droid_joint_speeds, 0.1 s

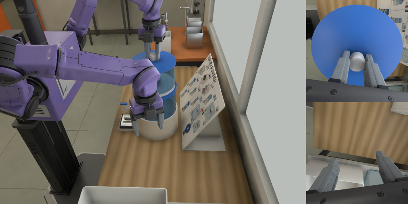R joints 155 26 21 100 -12 -79 112, 501 -245 285, 0 0 -100, 90 44 0, 74. L joints 153 6 41 82 8 -98 -32, 487 54 392, 0 0 -100, 98 -20 0, 30. Torso joints 678. Base. Camera 609 -789 850, -12 76 -63, 99 12 -5

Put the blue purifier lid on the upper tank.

[0.00, 0.00, 0.00, 0.00, 0.00, 0.00, 0.00, 0.21, -0.01, -0.01, 0.00, -0.03, 0.01, -0.02, 0.01, 0.36, 0.000, 0.000, 0.000, 0.00]
